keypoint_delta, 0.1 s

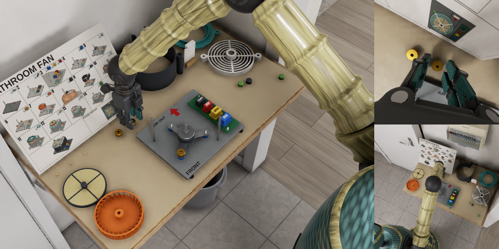R -185 1110 853, 0 100 1, 55 0 83, 37. Base. Camera 2008, 0 80 60, 100 0 0

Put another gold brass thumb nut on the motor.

R501511501520501531480501470 B500500500
